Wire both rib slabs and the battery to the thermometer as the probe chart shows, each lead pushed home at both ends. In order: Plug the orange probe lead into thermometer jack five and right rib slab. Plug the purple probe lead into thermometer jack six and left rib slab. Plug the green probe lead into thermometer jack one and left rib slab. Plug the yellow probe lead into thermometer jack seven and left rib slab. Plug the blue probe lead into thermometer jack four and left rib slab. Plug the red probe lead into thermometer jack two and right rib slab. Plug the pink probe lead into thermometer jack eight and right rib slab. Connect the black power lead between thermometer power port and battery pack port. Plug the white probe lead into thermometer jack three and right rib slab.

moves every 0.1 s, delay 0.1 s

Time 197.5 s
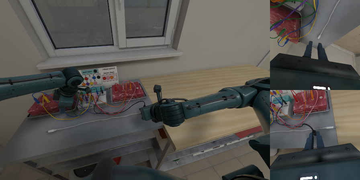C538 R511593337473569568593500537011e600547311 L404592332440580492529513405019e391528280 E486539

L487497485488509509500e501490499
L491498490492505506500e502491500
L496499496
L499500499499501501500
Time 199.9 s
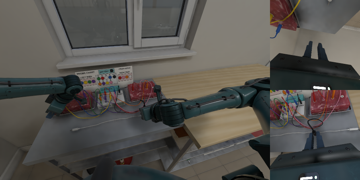C538 R511593337473569568593500537011e600547312 L399591326430570488516500401019e391525280 E486539

hold
R497500513
R493500529
R489500543
R485500551e488495510
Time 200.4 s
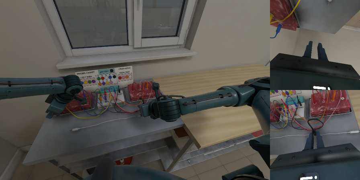C538 R509593345473569568593500537011e598547313 L399591326430570489516500401019e391525280 E486539

R481499554e480494514
R475497554e472496517
R468495550e465496519
R462493546
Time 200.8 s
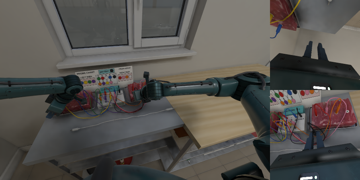C538 R500592368473569567593500537011e586545320 L399591326430570489516500401019e391525280 E486539

R458492544
R456492543
R455494542
R456497542e443499508
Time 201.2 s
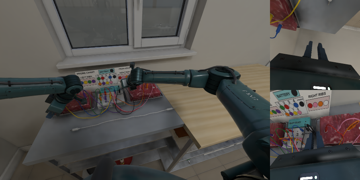C538 R482589387473569567593500537011e564545327 L399591326430570489516500401019e391525280 E486539

R461506537e446502503
R467514530e452508498
R476523521e460513496
R484528514e470516494
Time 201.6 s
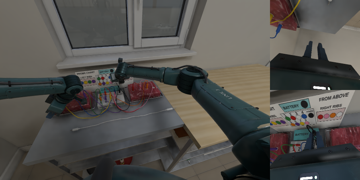C538 R466592403473569567593500537011e543547327 L399591326430570489516500401019e391525280 E486539

R491528508e480515494
R496525503e488511496
R498518501e494510496
R499512500e495507498
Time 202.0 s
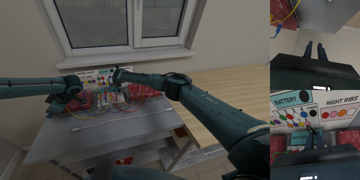C538 R463603406473569568593500537011e537553325 L399591326430570489516500401019e391525280 E486539

hold
R500502500
hold
hold
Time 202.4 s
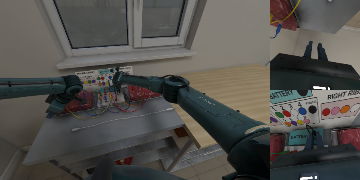C538 R463605406473569568593500537011e536553325 L399591326430570489516500401019e391525280 E486539

hold
R500504500
R500508499
R498507494
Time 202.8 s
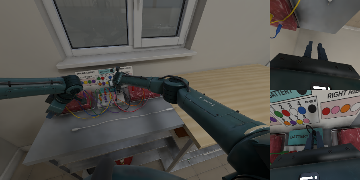C538 R462607406473569567593500537011e536554324 L399591326430570488516500401019e391525280 E486539

R496503489
R497501490
R499500497
R502499505
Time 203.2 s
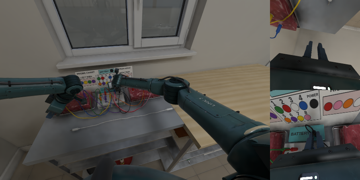C538 R461608403473569568593500537011e537555324 L399591326430570488516500401019e391525280 E486539

R504499511
R503502509
R501505504
R500506501
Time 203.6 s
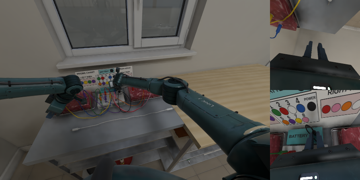C538 R463608406473569567593500537011e536555324 L399591326430570489516500401019e391525280 E486539

R500507501
R500506500
hold
hold
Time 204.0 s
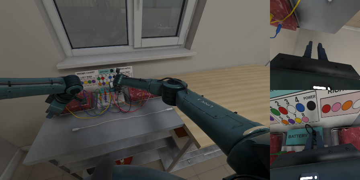C538 R462609406473568568593500537011e535556324 L399591326430570489516500401019e391525280 E486539

R500511500
R500516500
R500515499
hold
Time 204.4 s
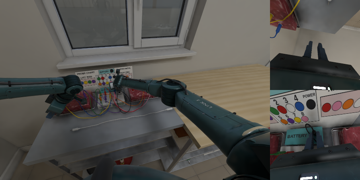C538 R462610407473567569593500537011e534557324 L399591326430570489516500401019e391525281 E486539

hold
hold
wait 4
R500506499
R500501500498500500515
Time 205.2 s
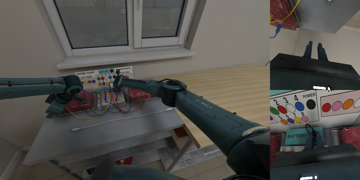C538 R462610407473568569593500537011e535557324 L399591326430570489516500401019e391525281 E486539

R500500500498500500505
R498499499
hold
R500499500
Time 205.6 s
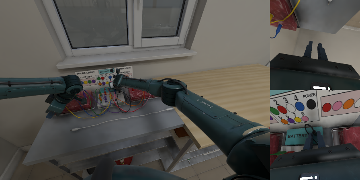C538 R462610406473569567593500537016e535556323 L399591326430570488516500401019e391525280 E486539

R501494500
R500490500
R500491500
R500497500
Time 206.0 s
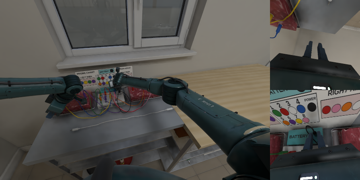C538 R462607406473569567593500537016e536555324 L399591326430570489516500401019e391525280 E486539

R501504501
R500508500500500500484
R500506500
R500502500
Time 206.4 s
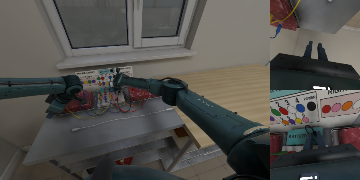C538 R462609406473569567593500537016e535556324 L399591326430570488516500401019e391525280 E486539

hold
hold
hold
hold
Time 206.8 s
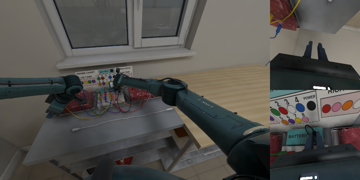C538 R462609406473569567593500537011e535556324 L399591326430570488516500401019e391525280 E486539

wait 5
R500507500
R500513500
R500514500
hold
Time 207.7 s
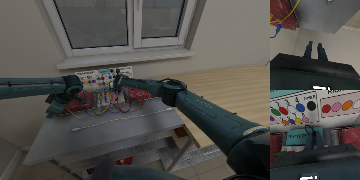C538 R462609407472567569593500537011e535557324 L399591326430570489516500401019e391525281 E486539

hold
hold
R500510500e496499499
R500507500e497497500
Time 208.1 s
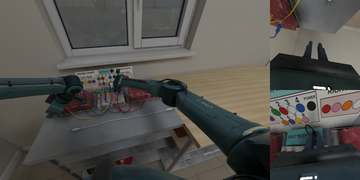C538 R462609407472567569593500537011e535556324 L399591326430570489516500401019e391525281 E486539

R500503500
R500500499
R500499499
hold
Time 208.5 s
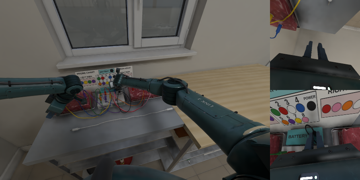C538 R462609406473568568593500537011e536555324 L399591326430570488516500401019e391525280 E486539

hold
R500505500
R500509499
R500510499
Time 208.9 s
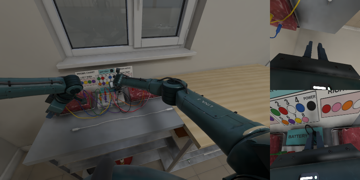C538 R462609407473568568593500537011e535556324 L399591326430570489516500401019e391525281 E486539

hold
R500507500
R500504500498500499515
R500503500498500499508
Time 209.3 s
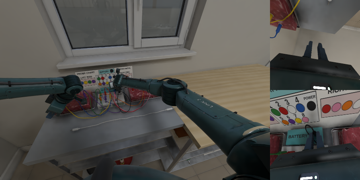C538 R462610406473568568593500537016e535556324 L399591326430570489516500401019e391525280 E486539

hold
R500499499500500500500
hold
hold
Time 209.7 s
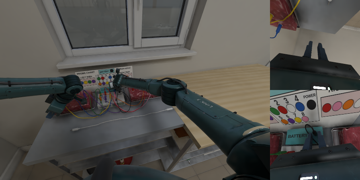C538 R462610406473569567593500537019e535556324 L399591326430570488516500401019e391525280 E486539

hold
R502496497 L520507501500500501500
R504490492 L540515503500500502500e532501525
R507482486 L549518504499500503500e541503529
R509475480 L549517504500500503500
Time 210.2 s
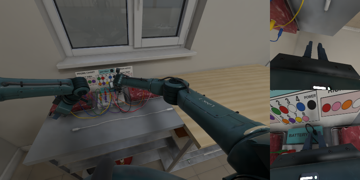C538 R463607404473569567593500537019e541553325 L410595327429569488516500401019e402526288 E486539

R513473475498498497500 L548518503500500502500e542512523
R518474474497496494500e530478506 L544520504500500502500e543509520
R525482476494492489500 L527531502500500502500e533518514
R529490478492489484500 L509541500
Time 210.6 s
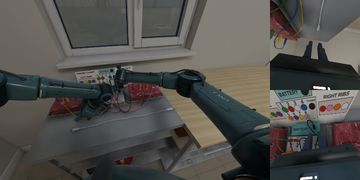C538 R470596393475572565591495541019e553545328 L430604328426566488516500401019e419532297 E486539

R532497480490486481500 L500530500500500500500
R535501481488484479500 L499511500
R538501482488484478500
R538501482488484477500
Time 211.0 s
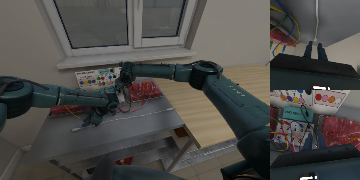C538 R485594384486586548576479561019e562539328 L430614328425565488517500401019e421537297 E486539

R537502482488484478500
R537501483488484478500
R539502483488484477500
R539503483488484477500e503488499
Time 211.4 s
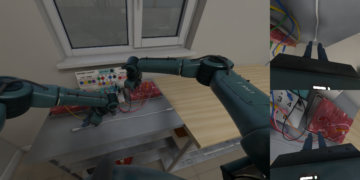C538 R501595377506594532551469580019e565535327 L430614328426566488516500401019e421537297 E486539

R539506483488484478500
R539506484488484478500
R539507484488484478500
R539506484489484478500
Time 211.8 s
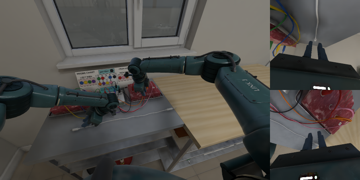C538 R518598370532593520519473594019e567532327 L430614328426566488516500401019e421537297 E486539

R539506485489484478500
R538507485489485478500
R536510486489486479500
R532514488491487482500e501502500
